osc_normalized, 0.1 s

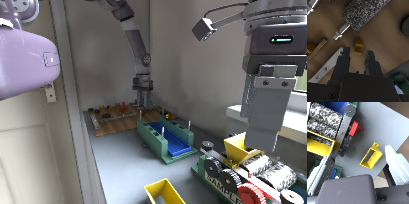R 401 -303 212, 0 0 -100, -81 -58 0, 94. L 486 283 69, -1 1 -100, 58 -81 -1, 28. Base. Camera 177 -414 304, 45 85 -28, 88 -47 0

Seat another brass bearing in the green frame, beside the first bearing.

[0.000, 0.000, 0.000, 0.000, 0.000, 0.000, -1.00, 0.000, -0.002, -0.012, 0.001, 0.001, -0.007, 0.40, 0.000, 0.000, 0.000]
